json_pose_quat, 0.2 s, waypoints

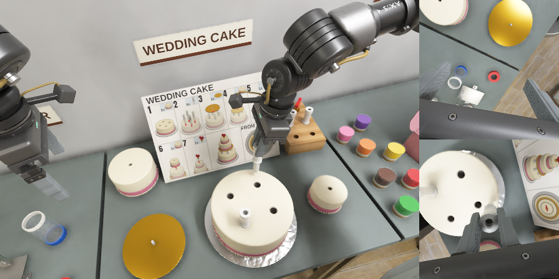R 474 -129 232, 8 18 -98, 92 -40 0, 24. L 568 280 354, 0 0 -100, -100 7 0, 110. Base. Camera 189 139 704, 60 -29 -75, -51 -86 -8
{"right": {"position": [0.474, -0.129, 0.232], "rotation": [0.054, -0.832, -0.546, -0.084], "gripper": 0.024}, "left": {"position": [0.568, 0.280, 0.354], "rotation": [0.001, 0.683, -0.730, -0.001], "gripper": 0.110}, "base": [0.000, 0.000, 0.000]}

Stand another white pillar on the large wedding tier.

{"right": {"position": [0.464, -0.075, 0.234], "rotation": [0.055, -0.831, -0.546, -0.085], "gripper": 0.000}, "left": {"position": [0.567, 0.280, 0.354]}}
